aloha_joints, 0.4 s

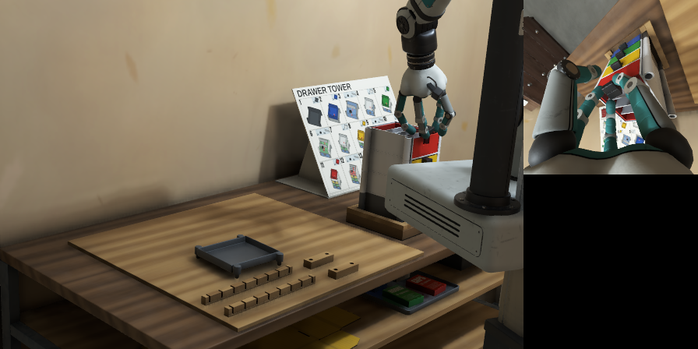R joints 9 24 105 -22 45 -15, 593 -147 1053, 8 -28 -96, 93 36 -2, 54, tips 0 -36 147, 17 -5 152, 21 28 147, -20 28 147, -19 -4 152. Torso joints 745. Base. Camera -932 890 1447, 89 -37 -28, -37 -93 5
[0.150, 0.415, 1.839, -0.383, 0.792, -0.260, 0.34, 0.000, -0.036, 0.147, 0.017, -0.005, 0.152, 0.021, 0.028, 0.147, -0.020, 0.028, 0.147, -0.019, -0.004, 0.152, 0.745, 0.000, 0.000, 0.000]

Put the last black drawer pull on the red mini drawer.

[0.222, 0.466, 1.747, -0.151, 0.886, -0.499, 0.34, 0.000, -0.036, 0.147, 0.008, -0.004, 0.148, 0.020, 0.028, 0.147, -0.020, 0.028, 0.147, -0.009, -0.003, 0.149, 0.745, 0.000, 0.000, 0.000]
